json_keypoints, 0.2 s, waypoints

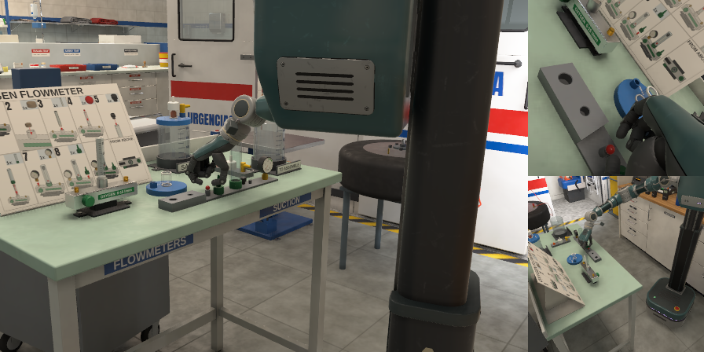R 482 -518 29, -1 1 -100, 99 16 0, 11, tips 17 28 106, 18 66 107, 6 43 75, -10 40 66, -21 39 59. Base. Camera -106 652 395, 34 -91 -25, -94 -35 2
{"arm": {"points": [483.1, -518.4, 149.2, 467.1, -520.1, 29.3, 497.7, -515.0, 29.2], "thumb": [17.0, 28.4, 106.3], "index": [17.6, 65.7, 107.3], "middle": [6.2, 43.2, 74.6], "ring": [-9.9, 40.4, 66.1], "little": [-20.9, 39.5, 59.3]}, "base": [0.0, 0.0, 0.000]}

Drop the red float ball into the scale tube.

{"arm": {"points": [483.1, -517.6, 136.9, 467.4, -519.5, 17.0, 497.7, -514.5, 16.9], "thumb": [17.1, 28.3, 106.4], "index": [17.5, 65.7, 108.0], "middle": [6.2, 43.2, 74.7], "ring": [-9.9, 40.3, 66.5], "little": [-20.6, 39.5, 59.3]}}
